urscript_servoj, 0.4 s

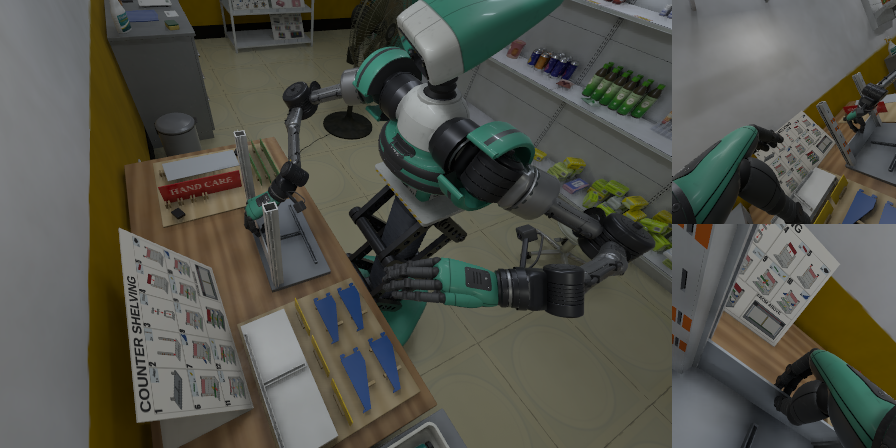R joints 61 45 -83 116 19 -74 79, 482 -103 828, 8 -2 -100, 100 -2 8, 0, tips 14 38 124, 24 52 125, 6 52 125, -10 43 56, -22 42 51. L joints 115 138 -94 136 135 -55 -41, 302 345 1098, 35 -40 -85, -75 43 -51, 96, tips 15 12 123, 21 -106 124, 4 -106 125, -13 -107 122, -28 -104 102. Torso joints 265. Base. Camera 596 524 1582, -35 -56 -75, -90 43 9
servoj([1.0699, 0.7923, -1.4452, 2.0208, 0.3364, -1.2998, 1.3761]) # right
rq_move(255) # right
set_thumb([0.014, 0.038, 0.124]) # right
set_index([0.024, 0.052, 0.125]) # right
set_middle([0.006, 0.052, 0.125]) # right
set_ring([-0.010, 0.043, 0.056]) # right
set_little([-0.022, 0.042, 0.051]) # right
servoj([1.9985, 2.4159, -1.6385, 2.3698, 2.3493, -0.9626, -0.7189]) # left
rq_move(0) # left
set_thumb([0.015, 0.012, 0.123]) # left
set_index([0.021, -0.106, 0.124]) # left
set_middle([0.004, -0.106, 0.125]) # left
set_ring([-0.013, -0.107, 0.122]) # left
set_little([-0.028, -0.104, 0.102]) # left
set_torso([0.265])
set_base([0.000, 0.000, 0.0000])

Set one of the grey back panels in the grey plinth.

servoj([1.0694, 0.7871, -1.4458, 2.0165, 0.3363, -1.2981, 1.3765]) # right
set_thumb([0.014, 0.037, 0.124]) # right
set_index([0.024, 0.053, 0.125]) # right
set_middle([0.006, 0.053, 0.125]) # right
set_little([-0.021, 0.041, 0.052]) # right
servoj([1.9987, 2.4151, -1.6387, 2.3686, 2.3495, -0.9628, -0.7192]) # left
set_base([0.000, 0.000, 0.0003])
